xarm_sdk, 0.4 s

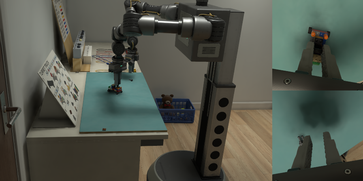R 389 -277 69, 0 0 -100, -53 -85 -1, 21. L 498 -14 79, -1 0 -100, 69 72 0, 15. Base. Camera 610 1610 668, -13 -92 -36, -99 12 4
right.set_servo_cartesian([389.1, -276.9, 68.6, -179.7, -0.1, -31.7])
right.set_gripper_position(165)
left.set_servo_cartesian([497.7, -13.8, 79.0, -179.8, -0.4, 136.2])
left.set_gripper_position(118)
base.move(0.0, 0.0, 0.0)

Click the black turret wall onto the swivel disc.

right.set_servo_cartesian([389.1, -276.9, 68.9, -179.7, -0.1, -31.7])
left.set_servo_cartesian([497.6, -14.0, 74.9, -179.8, -0.3, 136.2])
left.set_gripper_position(0)
